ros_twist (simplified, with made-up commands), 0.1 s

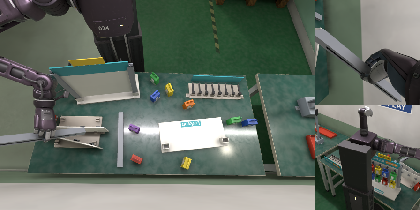R 419 -339 288, 38 -59 -71, 92 33 21, 20, tips 12 23 104, 19 55 106, 5 55 105, -8 33 50, -17 32 46. Base. Camera 612 27 920, -33 12 -94, 23 97 4

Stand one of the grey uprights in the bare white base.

twist: {linear: {x: 0.003, y: 0.011, z: 0.002}, angular: {x: 0.00, y: 0.00, z: 0.00}}
gripper: {position: 0.005}
thumb: {thumb_x: 0.000, thumb_y: 0.000, thumb_z: 0.000}
index: {index_x: 0.000, index_y: 0.000, index_z: 0.000}
middle: {middle_x: 0.000, middle_y: 0.000, middle_z: 0.000}
ring: {ring_x: 0.000, ring_y: 0.000, ring_z: 0.000}
little: {little_x: 0.000, little_y: 0.000, little_z: 0.000}
cmd_vel: {linear: {x: 0.022, y: 0.195}, angular: {z: 0.27}}
